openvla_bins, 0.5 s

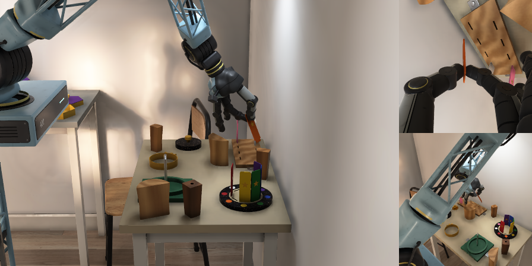R 151 -56 1632, 55 75 38, -71 17 68, 0, tips 0 -13 175, 30 96 176, 0 8 177, -30 104 173. Camera 1462, -1 -94 -34

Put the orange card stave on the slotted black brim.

118 133 81 140 191 163 0 128 128 128 128 128 128 128 128 128 128 128 128
